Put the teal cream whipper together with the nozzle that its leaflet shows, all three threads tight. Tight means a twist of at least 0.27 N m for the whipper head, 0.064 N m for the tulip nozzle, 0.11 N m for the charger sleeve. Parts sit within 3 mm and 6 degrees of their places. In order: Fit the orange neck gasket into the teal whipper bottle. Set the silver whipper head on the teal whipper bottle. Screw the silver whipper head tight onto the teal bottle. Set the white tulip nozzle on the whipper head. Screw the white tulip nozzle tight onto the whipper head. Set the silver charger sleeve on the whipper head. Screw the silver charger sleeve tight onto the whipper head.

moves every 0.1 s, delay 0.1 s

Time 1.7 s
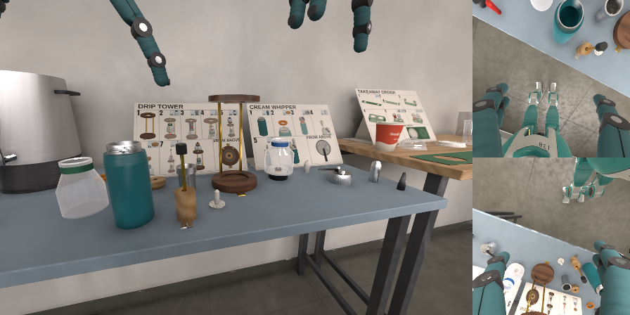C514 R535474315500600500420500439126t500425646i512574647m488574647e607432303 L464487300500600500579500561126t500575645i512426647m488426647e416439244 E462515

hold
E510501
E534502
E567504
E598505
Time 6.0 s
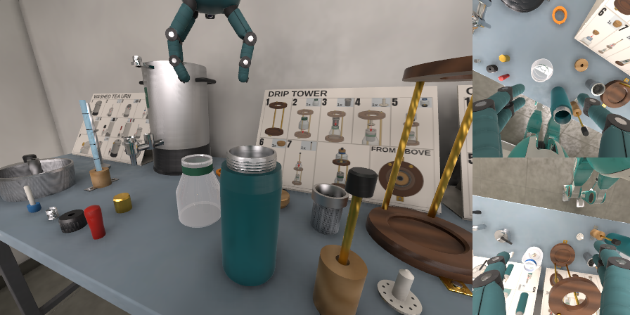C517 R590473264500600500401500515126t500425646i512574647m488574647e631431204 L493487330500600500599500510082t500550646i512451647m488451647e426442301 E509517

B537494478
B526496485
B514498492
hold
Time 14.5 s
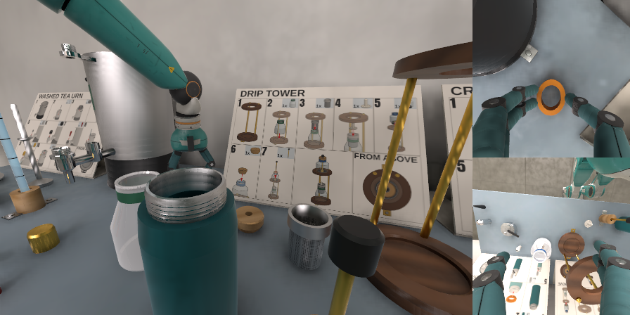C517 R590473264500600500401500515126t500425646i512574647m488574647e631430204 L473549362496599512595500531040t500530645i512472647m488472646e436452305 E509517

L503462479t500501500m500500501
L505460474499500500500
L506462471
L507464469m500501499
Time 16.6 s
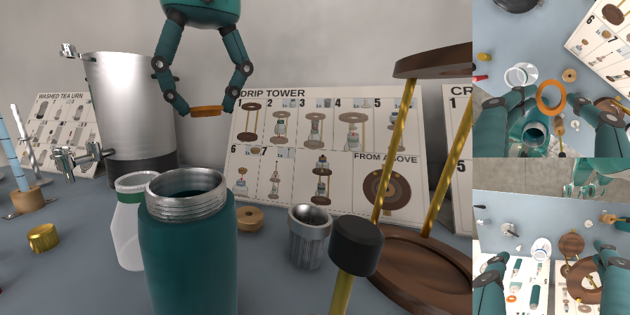C517 R590473264500600500401500515126t500425646i512574647m488574647e631430204 L492499313496599511595500531044t500532645i512471647m488470647e429413285 E509517

B469493501
L501497495 B457490501
B451488501
B450488502
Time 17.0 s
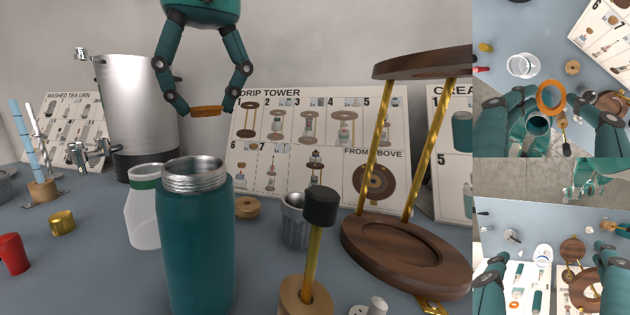C517 R590473264500600500401500515126t500425646i512574647m488574647e631430203 L492499313496599511595500531044t500532645i512471647m488470647e429413285 E509517

B457490502
B469493501
B484496500
hold
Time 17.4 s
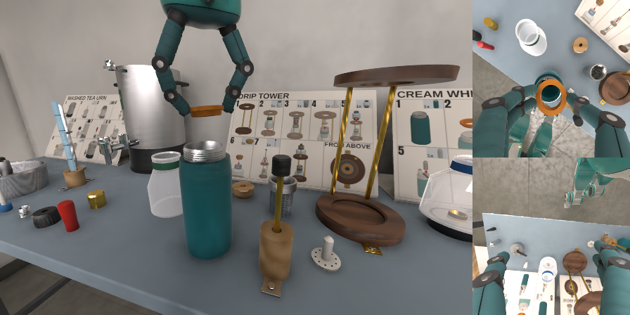C516 R590473264500600501401500515126t500425646i512574647m488574647e631431205 L492499313496599512595500531044t500532645i512471647m488470647e429413286 E509517

hold
hold
hold
hold
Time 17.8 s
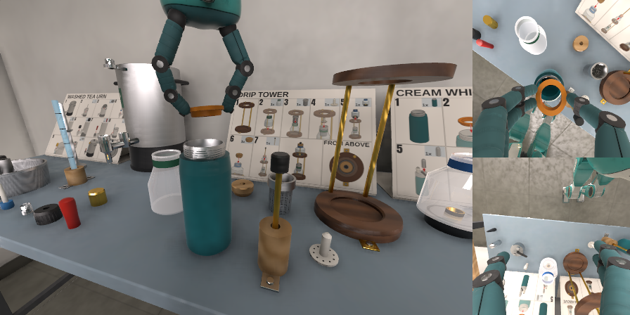C517 R590473264500600500401500515126t500425646i512574647m488574647e631430203 L492499313496599511595501531044t500532645i512471647m488470647e429413285 E509517

hold
hold
hold
hold
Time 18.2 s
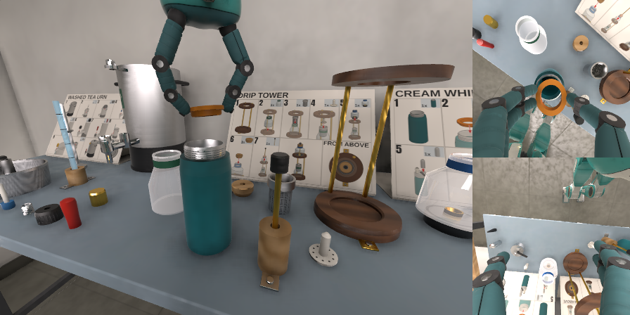C517 R590473264500600500401500515126t500425646i512574647m488574647e631430204 L492499313496599511595500531044t500532645i512471647m488470647e429413285 E509517

hold
L499504500
L498510499
L497515499
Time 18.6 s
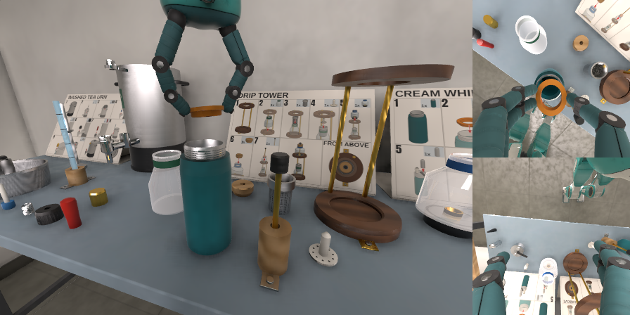C517 R590473264500600500401500515126t500425646i512574647m488574647e631430204 L492500313496599511595500531044t500532645i512471647m488470647e429413286 E509517

L497518499
L498517500
L500514500
L500509500
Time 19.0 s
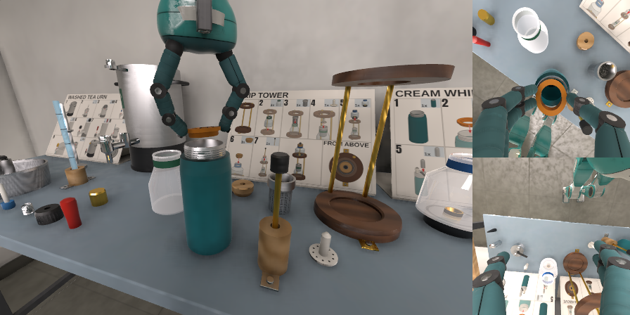C517 R590473264500600500401500515126t500425646i512574647m488574647e631430204 L491507312496599511595500531044t500532645i512471647m488470647e429415288 E509517

L500505500
L500502500
L500501500
hold
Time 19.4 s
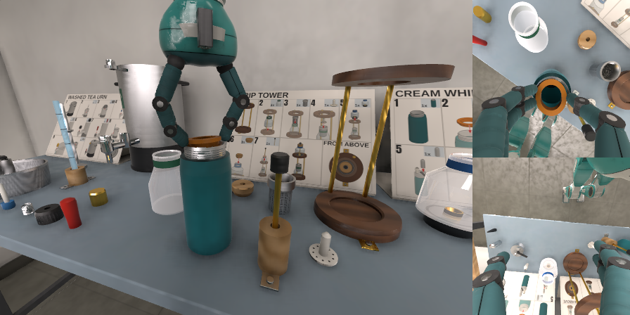C517 R590473264500600500401500515126t500425646i512574647m488574647e631430204 L491509312496599511595500531044t500532645i512471647m488470647e430417289 E509517

hold
Lm500501500
Lt500499500i500499500m500501500
Lt500502500i500498500m500498500
Lt500503500i500497500m500497500
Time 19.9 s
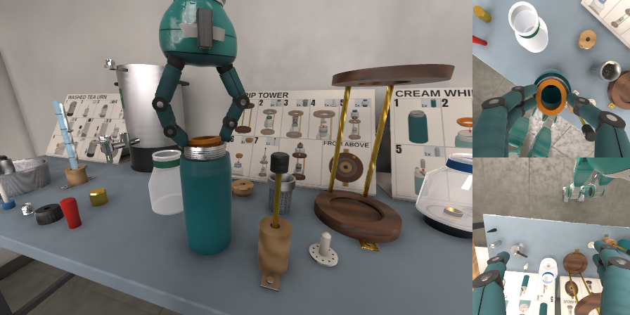C517 R590473264500600500401500515126t500425646i512574647m488574647e631430204 L491510312496599511595500531045t500532645i512470647m488470647e430417289 E509517

Lt500505500i500496500m500495500
Lt500508500i500491500m500492500
Lt500509500i500488500m500489500
Lt500507500m500492500
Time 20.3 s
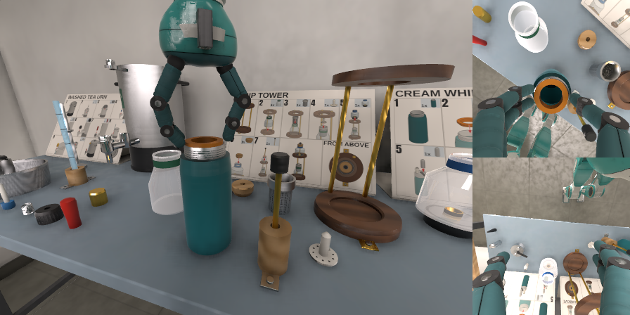C517 R590473264500600500401500515126t500425646i512574647m488574647e631430204 L491510312496599511595500531057t500539645i512464647m488464647e430417289 E509517

Li500495499
hold
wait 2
E493501
E472502
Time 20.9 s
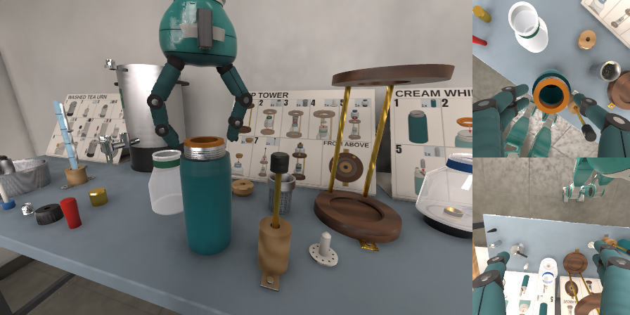C517 R590473264500600500401500515126t500425646i512574647m488574647e631430204 L491510312496599511595500531069t500544645i512457646m488458647e430417289 E509517

E440505
E407508
E380511
E364512
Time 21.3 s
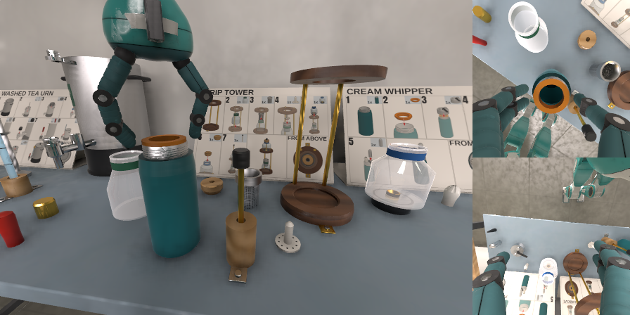C518 R580473282500600500400500494126t500425646i512574647m488574647e633430231 L473509308494599510586500550069t500544645i512457646m488458647e418416272 E496518

E362512
E373511
E396509
E429506
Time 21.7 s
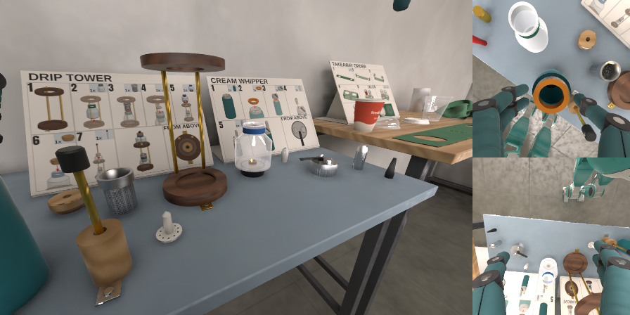C521 R536471315500600500420500440126t500425646i512574647m488574647e608429303 L433508277489599505544500590069t500544645i512457646m488458647e407415217 E463521

hold
hold
hold
hold
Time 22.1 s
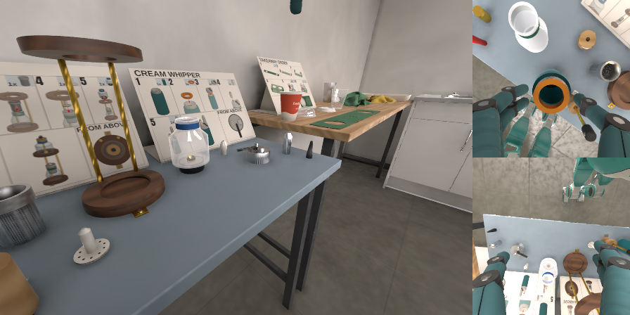C522 R513471320500600500437500422126t500425646i512574647m488574647e586428325 L422507259488599502521500598069t500544645i512457646m488458647e412414194 E449522

hold
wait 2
R501507508500495500500t500508500i500492500m500492500
R502515517500490500500t500512500i500488500m500488500
R503523526500486500500t500511500i500489500m500489500
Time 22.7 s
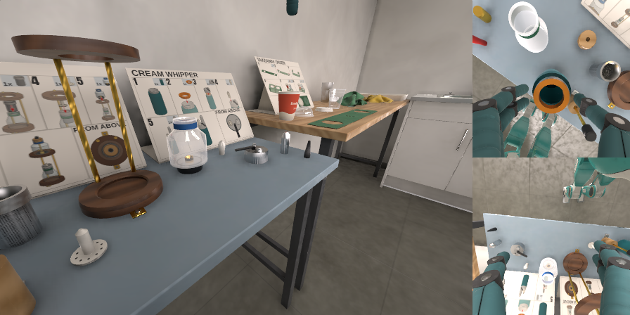C522 R513472321500600500440500420126t500427646i512572647m488572647e586430327 L422507259488599502520500598069t500544645i512457646m488458647e412414194 E448522

R503528533500483500500t500509499i500490499m500490499
R503532535500482500500t500507500i500496500m500496500e498548518
R504532535500483500500i500496500m500496500e505530506
R504532535501483500500t500500501i500496500m500496500e508514499
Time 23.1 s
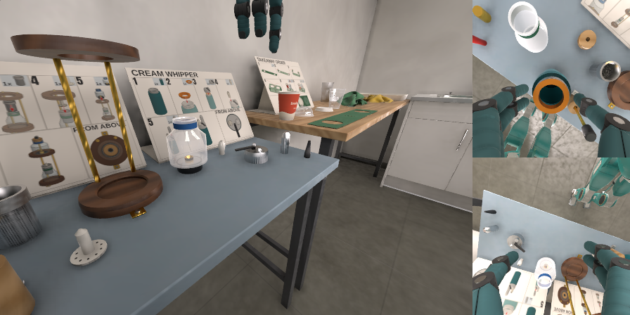C522 R514484335500600499461499408100t500441646i512558647m488558647e585450336 L422507259488599502520500598069t500544645i512457646m488458647e412414193 E448522

R504532535501481500500t500498500i500498500m500498500e506511499
R503533535501481500500t500501500i500498500m500498500e503514501
R502533535501481500500t500512501i500491501m500491501
R502533534501482500500t500502500i500499500m500499500
